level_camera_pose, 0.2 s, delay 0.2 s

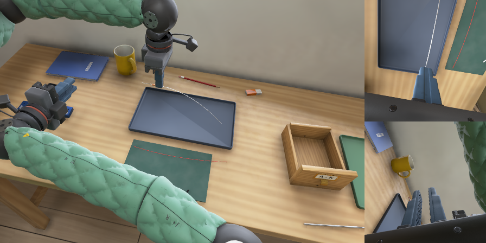R -281 476 507, 30 11 95, 3 -99 10, 14. L -43 499 556, -2 100 -4, -23 -4 -97, 0. Camera 678, 4 77 64, 100 -5 0
R430619377530511595503401510014 L489625389498600496477496403000

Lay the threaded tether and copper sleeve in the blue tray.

R429619377530511595503401510014 L491643394500600500480500402000
